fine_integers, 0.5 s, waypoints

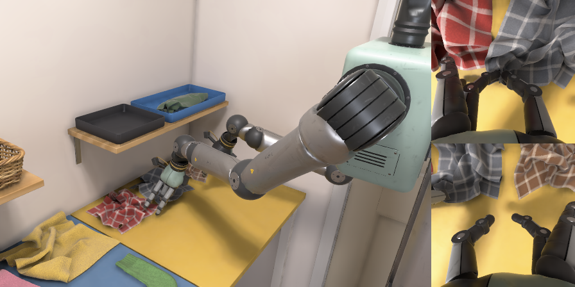R 611 -182 894, 42 -1 -91, -1 -100 0, 30, tips 0 -25 145, 23 102 129, 0 23 146, -23 102 129. L 679 -18 829, 30 0 -95, 7 -100 2, 0, tips 0 6 145, 23 -88 141, 0 -12 147, -23 -78 144. Base. Camera -24 854 1549, 47 -79 -41, -84 -54 8
61121,-18187,89369,30621,-140,6785,2998,0,-2462,14492,2303,10244,12939,0,2306,14642,-2303,10211,12918,67910,-1817,82891,30955,1167,4699,0,0,574,14515,2303,-8777,14087,0,-1153,14700,-2303,-7833,14449,0,0,0

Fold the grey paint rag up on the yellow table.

61092,-18185,89371,30616,-138,6785,3049,0,-2506,14486,2303,10183,13016,0,2317,14636,-2303,10217,12910,65284,-561,84811,30945,1637,4317,0,0,-525,14016,2303,-8904,14033,0,645,14001,-2303,-7715,14487,10,10,1
